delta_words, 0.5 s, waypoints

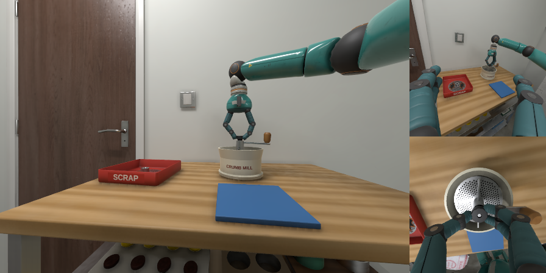R 126 -2 501, 1 100 0, 97 -1 -23, 19, tips 0 -17 143, 12 18 145, -12 19 146. L -308 -176 145, 59 7 81, 81 -8 -58, 126, tips 0 75 145, 12 -74 147, -12 -74 147. Base. Head -25 0. Camera 141, 0 0 100, 100 0 0

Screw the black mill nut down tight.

R right 1 up 2 tipaway 1 cw 59 close 15t500531482i500474488m500472487 L near 1 B500500500 E500500
